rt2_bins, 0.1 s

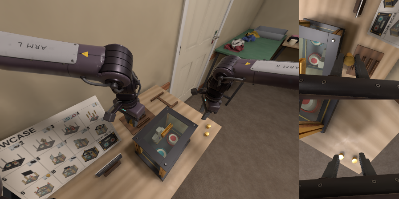R 515 -265 156, -1 0 -100, 100 -7 -1, 44. L 393 92 236, 0 0 -100, 50 87 0, 23. Base. Head 3 46. Camera 137 3 642, 69 4 -72, 5 -100 0

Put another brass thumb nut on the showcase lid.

0 129 113 115 129 128 114 154 119 123 127 128 128 120 222 128 128 128 128 128
